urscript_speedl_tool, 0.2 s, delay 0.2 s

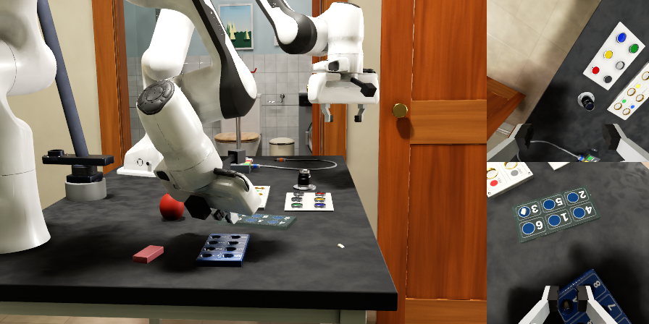R -42 284 1031, 35 83 43, 77 0 -64, 20. L 253 146 1436, -3 100 -9, -89 -7 -46, 80. Camera 334, 0 18 98, 100 2 0

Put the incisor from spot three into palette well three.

speedl(in_tool([0.161, -0.069, 0.064, -0.19, -0.28, 0.40]), a=5) # right
rq_move(192) # right
speedl(in_tool([0.000, 0.001, 0.000, 0.00, 0.00, 0.00]), a=5) # left
rq_move(0) # left
